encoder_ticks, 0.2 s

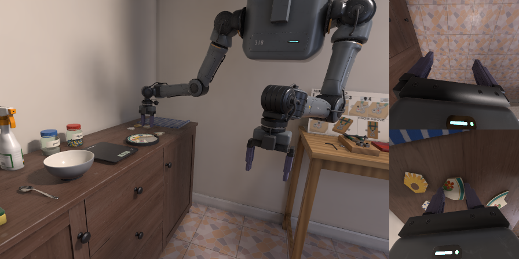R joints -4 21 91 66 -52 -85 -53, 69 -727 829, 0 0 -100, -23 97 0, 48. L joints 8 -3 -20 94 0 -103 20, 454 95 905, 0 0 -100, 0 100 0, 94. Torso joints 552. Base. Camera 1053 193 1171, -84 -48 -26, -51 86 5
2000,2288,3086,2798,1454,1079,1451,48,2140,2014,1824,3119,2044,878,2278,94,552,0,0,2048

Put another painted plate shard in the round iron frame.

2057,2251,3122,2886,1412,996,1467,37,2141,2014,1825,3119,2044,878,2278,94,552,0,0,2048
